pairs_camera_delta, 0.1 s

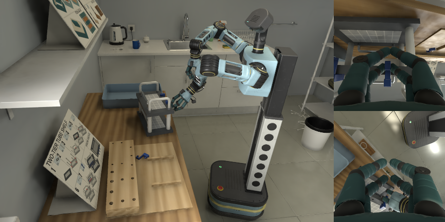R 180 -232 1635, -3 87 49, 86 27 -43, 4, tips 19 -12 130, 19 8 128, -19 10 129, -19 -10 129. L 45 -24 1516, -71 70 14, 32 48 -82, 0, tips 19 8 130, 19 -5 130, -19 -12 131, -19 6 131. Base. Camera 859, 2 -87 -49

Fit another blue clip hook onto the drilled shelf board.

R: position x=+0 y=+0 z=+0 grip=-4 thumb thumb_x=+0 thumb_y=+22 thumb_z=-13 index index_x=+0 index_y=-30 index_z=-21 middle middle_x=+0 middle_y=-31 middle_z=-21 ring ring_x=+0 ring_y=+30 ring_z=-21 | L: position x=+0 y=+0 z=+0 thumb thumb_x=+0 thumb_y=-1 thumb_z=+0 index index_x=+0 index_y=+4 index_z=-1 middle middle_x=+0 middle_y=+4 middle_z=-2 ring ring_x=+0 ring_y=-4 ring_z=-2 | base forward=+0 left=+0 turn_left=+0.0
